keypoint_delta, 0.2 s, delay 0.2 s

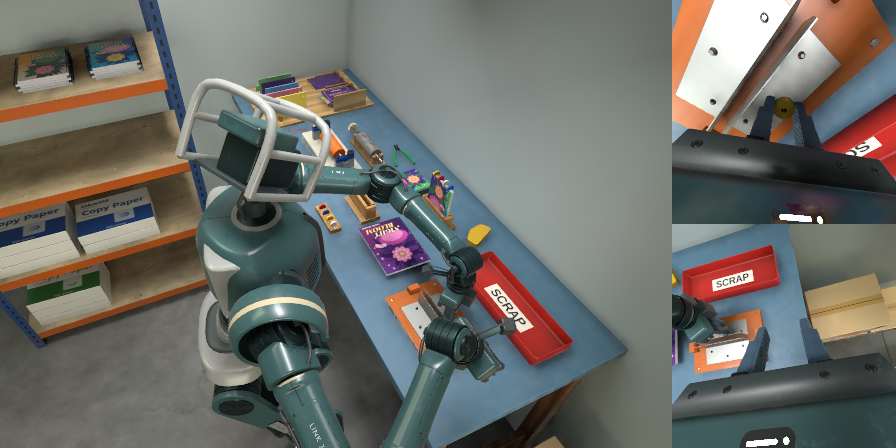R 312 841 468, 59 76 28, 41 1 -91, 40. L 312 1043 708, 1 100 0, 62 0 78, 25. Base. Camera 1898, 0 71 71, 100 0 0

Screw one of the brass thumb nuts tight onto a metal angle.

R500500500 L500499499477501525524501476 B500500500
